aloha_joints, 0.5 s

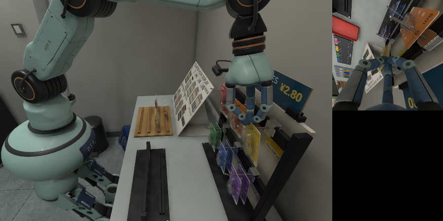R joints 21 36 57 -6 68 -16, 608 -264 310, 15 -21 -97, 99 -3 16, 0, tips 0 -8 146, 5 4 146, -6 4 146. Torso joints 287. Base. Camera 400 -563 530, 3 85 -53, 100 -5 -2
[0.360, 0.626, 0.997, -0.113, 1.187, -0.274, 0.00, 0.000, -0.008, 0.146, 0.005, 0.004, 0.146, -0.006, 0.004, 0.146, 0.287, 0.000, 0.000, 0.000]

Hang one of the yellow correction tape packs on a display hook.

[0.367, 0.579, 1.103, -0.077, 1.013, -0.267, 0.05, 0.000, 0.006, 0.138, -0.012, -0.008, 0.133, 0.011, -0.007, 0.134, 0.287, 0.000, 0.000, 0.000]
